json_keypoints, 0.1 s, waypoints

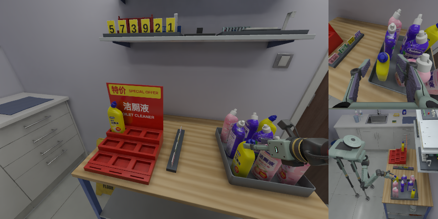R 715 -165 212, 69 36 -63, 46 -89 0, 67. Base. Camera 240 34 557, 83 33 -46, 37 -93 0
{"arm": {"points": [631.7, -208.4, 286.7, 694.6, -126.6, 211.6, 734.8, -203.8, 211.6]}, "base": [0.0, 0.0, 0.000]}

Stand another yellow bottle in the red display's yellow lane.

{"arm": {"points": [640.2, -204.6, 262.9, 700.4, -118.9, 188.4, 744.9, -199.5, 188.5]}, "base": [-0.1, 0.1, 0.000]}
